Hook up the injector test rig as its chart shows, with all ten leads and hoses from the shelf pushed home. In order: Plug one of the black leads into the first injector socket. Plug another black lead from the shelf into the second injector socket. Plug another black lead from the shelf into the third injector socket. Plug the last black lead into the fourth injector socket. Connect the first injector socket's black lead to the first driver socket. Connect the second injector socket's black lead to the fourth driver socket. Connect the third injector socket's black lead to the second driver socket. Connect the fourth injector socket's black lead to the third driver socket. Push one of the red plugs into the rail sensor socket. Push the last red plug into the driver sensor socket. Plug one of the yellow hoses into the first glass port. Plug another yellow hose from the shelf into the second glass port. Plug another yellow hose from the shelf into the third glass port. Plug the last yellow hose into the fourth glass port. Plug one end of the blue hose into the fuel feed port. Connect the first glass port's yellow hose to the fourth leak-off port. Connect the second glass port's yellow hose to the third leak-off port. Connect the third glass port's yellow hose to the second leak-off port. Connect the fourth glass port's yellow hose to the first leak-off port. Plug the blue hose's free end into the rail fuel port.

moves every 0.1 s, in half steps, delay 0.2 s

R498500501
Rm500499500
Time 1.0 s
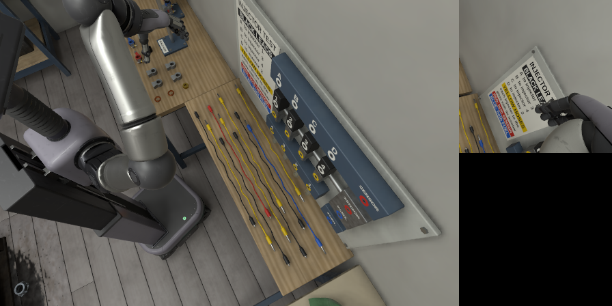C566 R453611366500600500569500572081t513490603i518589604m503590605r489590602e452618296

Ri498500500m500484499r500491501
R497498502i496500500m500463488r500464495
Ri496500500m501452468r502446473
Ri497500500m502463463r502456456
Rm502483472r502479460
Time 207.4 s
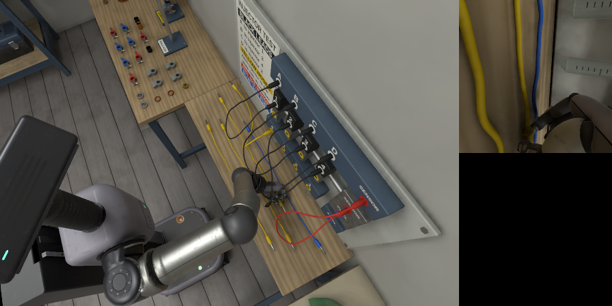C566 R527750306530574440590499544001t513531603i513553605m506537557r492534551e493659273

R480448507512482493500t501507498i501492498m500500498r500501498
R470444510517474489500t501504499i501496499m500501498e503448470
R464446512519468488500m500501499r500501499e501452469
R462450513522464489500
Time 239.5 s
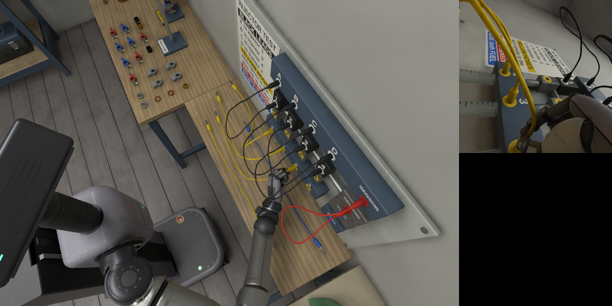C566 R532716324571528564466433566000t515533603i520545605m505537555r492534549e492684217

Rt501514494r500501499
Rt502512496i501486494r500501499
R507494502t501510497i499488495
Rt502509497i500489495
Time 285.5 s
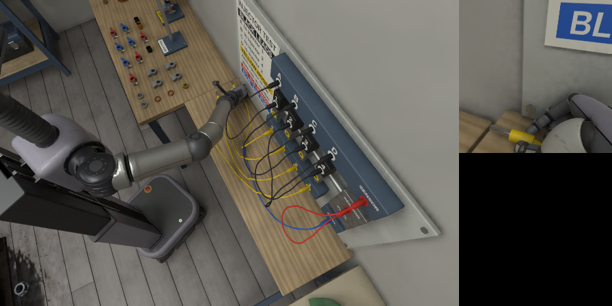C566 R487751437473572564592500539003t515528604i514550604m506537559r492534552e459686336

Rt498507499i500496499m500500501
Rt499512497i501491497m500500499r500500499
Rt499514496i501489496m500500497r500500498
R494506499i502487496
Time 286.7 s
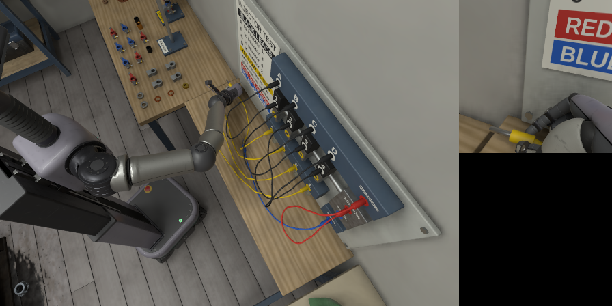C566 R482741432481573566593491536003t514529604i513550605m505538553r492536547e463684324

R461400422513520458500t501512496e506492432
R463414415511520459500t502513496i502489496
R467430407513520460500t501514495i502488495
R470442397513522460500
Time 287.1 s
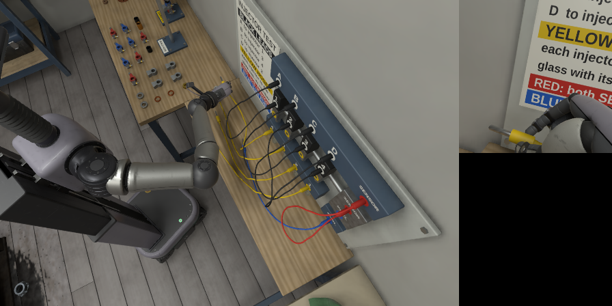C566 R476721420507569572591466524003t514528604i513550605m505538553r492536547e466682311

R473456388514524462500t501514495i502487495
R475468381514524462500
R478482376514524462500
R485492371512526463500
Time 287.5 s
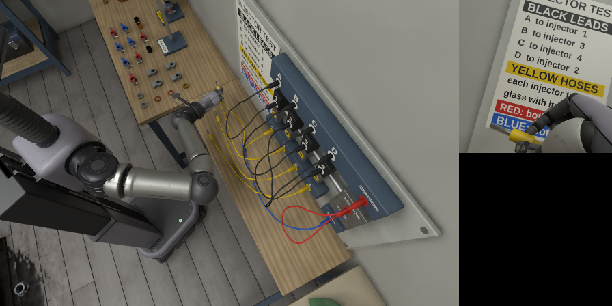C566 R472710402532559574582444509002t514529604i513550604m505538553r492536547e466680300

R494498366512526466500
R503500365507528470500
R514502366504528472500
R524502369500530477500
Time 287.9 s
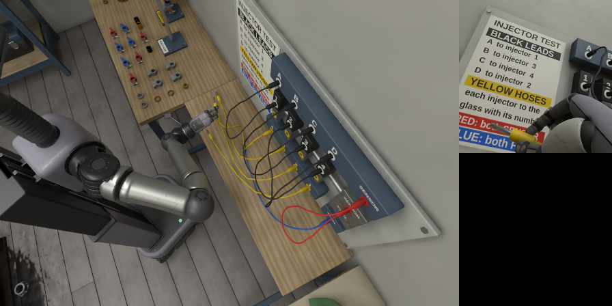C566 R470706380554543572568427492002t514529604i513550604m505538553r492536547e463681287

R536504372498530481500
R544502376496530485500
R554502379496532488500t501510497i502490497r499501500
R559502382493532490500t501506499i501494499
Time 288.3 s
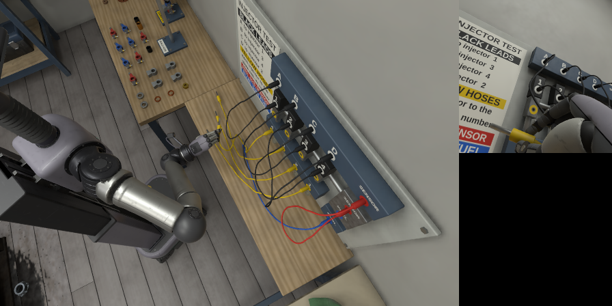C566 R474706356571533562555419480002t514529604i513550604m505538553r492536547e458677274

R565502388492532493500t501505499i501495499e462458446
R571500391491532494500m500500501r500500501e465458454
R575500393490534497500t499505498r500499501e465460464
R579500395489538498500i501494498e471470472
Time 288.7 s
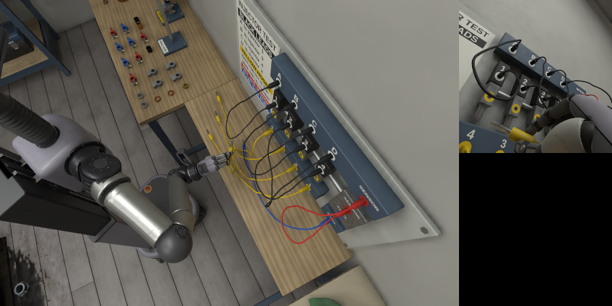C566 R484706335583530547545415474003t515528604i513550605m505538553r491537547e450669262

R582498400488542497500e480480480
R584498409488544497500t499507498i501493497
R582496425488544497500t499509498i501492497
R579496445488546497500t499510497i501490497m500500499r500500499
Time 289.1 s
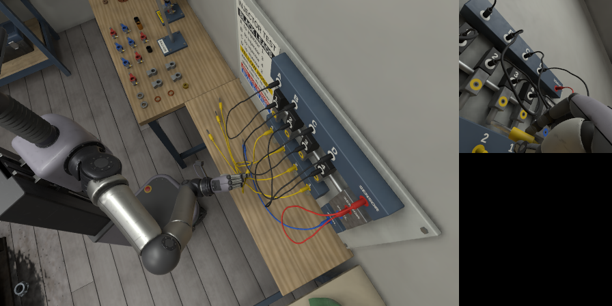C566 R498706315592531526538412470003t515528604i514550605m505538554r491536548e445664257

R573494467486546498500t500512496i502489496
R571488484486546498500t499514495i502487495
R572472498486546498500r500501500
R570452507489544498500t498509497i501492497r500501500
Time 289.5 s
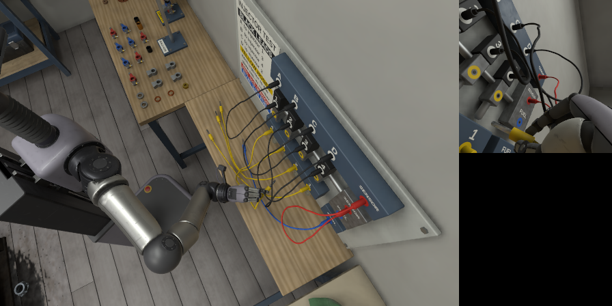C566 R512706303596529498527409468003t515529604i513550605m505538553r491536547e447665258

R565426513490536497500t498507498i501493498
R555412516493526498500t499506498i501495498
R538418514496514498500m500500501r500499501
R522438509i501494498
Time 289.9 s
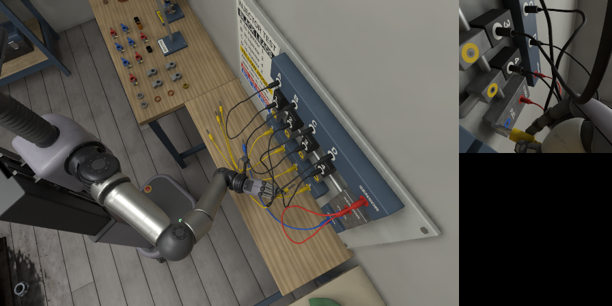C566 R525699302592527471518407469003t514529604i513550605m505538553r491537547e453669265

R509466506
R502484503t499508498i501492498
Rt500510497i502490497r500500499
Rt500511496i502488496m500500499
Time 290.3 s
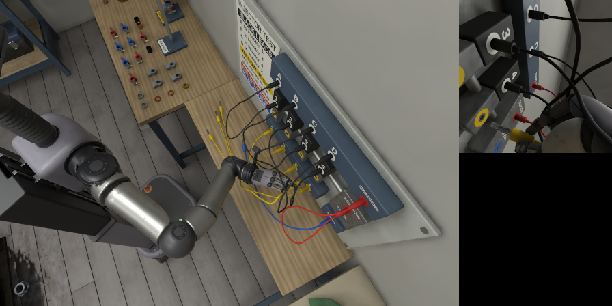C566 R530688304590526465516406470003t514529604i513551605m505538554r491536548e453668266

Rt500512496i502487496r500501499
Rt500514495i502486495
hold
R503500500500502500500i502485494
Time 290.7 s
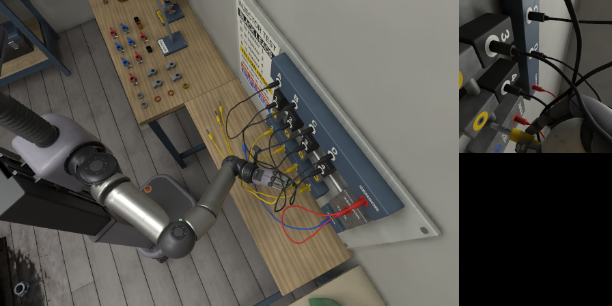C566 R530687304590526465516406470002t514529604i513550605m505538553r491536547e453668266

R516500501502506499500
R527498502500506497500
R530498507
R524498509500502500500
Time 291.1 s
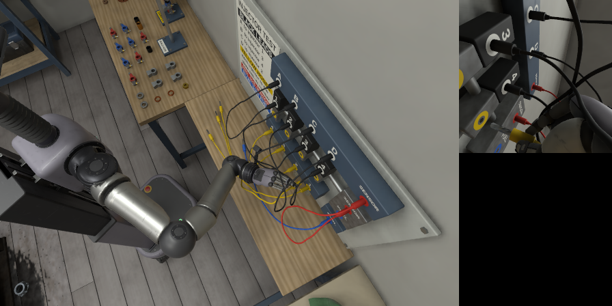C566 R531687304590526464515406469002t514529604i513550605m506538553r491536547e454668266

R515498506
R506498505
hold
hold
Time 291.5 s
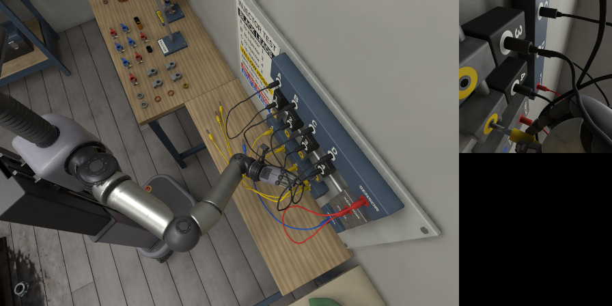C566 R536687305589525463514406469002t514529604i513550605m506538553r491536547e456669270

hold
hold
R498498501
R498496501
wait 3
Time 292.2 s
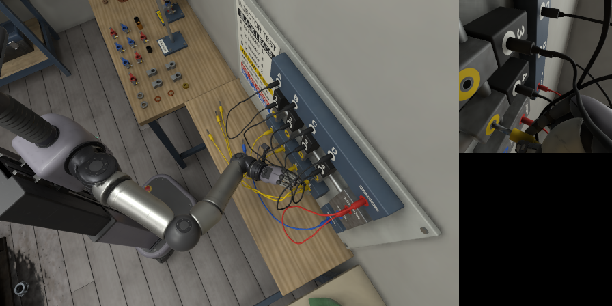C566 R536687305589526463514406469002t514529604i513550605m506538553r491536547e456669270

R504502505488500494500
R506506508479500489500t501522491i504479490
R509508508471500485500t502526488i505474487
R506506508469500486500t502527487i505474486
R506504505469500486500
